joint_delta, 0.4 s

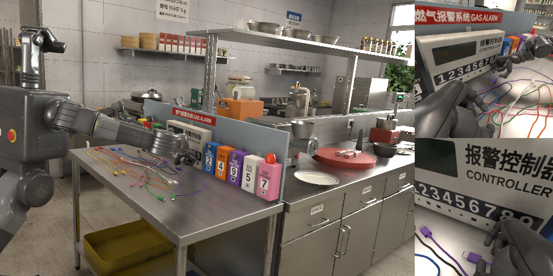R joints 72 53 -79 81 66 -35 60, 632 -275 32, 13 49 -86, 96 -26 0, 13, tips 18 27 106, 18 67 108, 6 43 75, -10 40 66, -21 39 60. L joints 65 8 -31 57 79 -83 -3, 575 -17 134, -47 -47 -74, -71 70 0, 13, tips 15 -27 124, 15 -66 125, 6 -44 74, -10 -41 66, -21 -39 59. Torso joints 252. Base. Camera -664 -1199 526, 84 50 -21, 52 -85 6

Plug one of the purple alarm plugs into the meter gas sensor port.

R461469498467460536520501t500500500m500500500r499500500l501500500 L500500500501500500501501t500500499i500499500m500500500r500500500l500500500 B500500500
